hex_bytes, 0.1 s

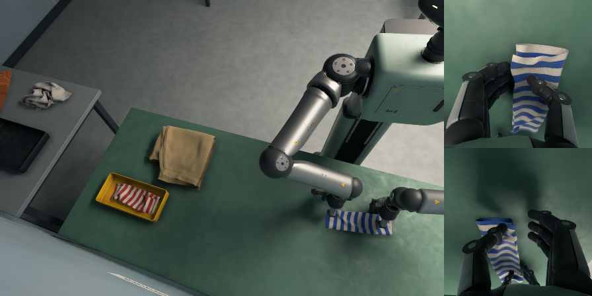R 337 1239 363, -1 100 -1, 16 1 99, 36, tips 0 -28 145, 23 25 147, 0 25 146, -23 25 147. L 530 1260 318, 0 100 0, -17 0 -99, 30, tips 0 25 145, 23 -23 147, 0 -23 147, -23 -23 147. Base. Camera 1280, -9 88 47, 100 10 0

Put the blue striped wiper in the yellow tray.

7927D37E3800800800C618007F4800800800800800800800800800800800800800800800800BCB800800800800800800800800800800800800800800800
